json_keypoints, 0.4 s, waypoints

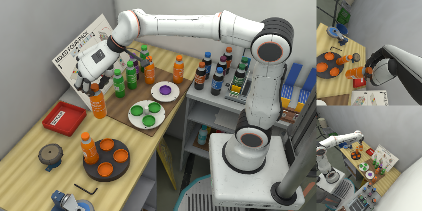R 633 -101 358, 23 -25 -94, 77 63 2, 21, tips 22 46 176, 34 88 178, 9 89 178, -14 60 80, -31 60 72. Camera 360 670 1125, 4 -67 -74, -100 -6 0
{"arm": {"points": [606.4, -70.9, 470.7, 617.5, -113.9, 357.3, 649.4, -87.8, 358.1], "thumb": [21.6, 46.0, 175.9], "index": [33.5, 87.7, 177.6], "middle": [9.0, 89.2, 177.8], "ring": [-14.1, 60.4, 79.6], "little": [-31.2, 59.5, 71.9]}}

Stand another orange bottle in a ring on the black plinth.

{"arm": {"points": [589.3, 24.4, 471.3, 608.1, -11.0, 357.4, 627.4, 7.8, 358.0], "thumb": [22.9, 69.3, 168.4], "index": [31.8, 77.7, 174.0], "middle": [8.5, 75.7, 172.3], "ring": [-14.3, 60.7, 79.5], "little": [-30.2, 58.6, 73.2]}}
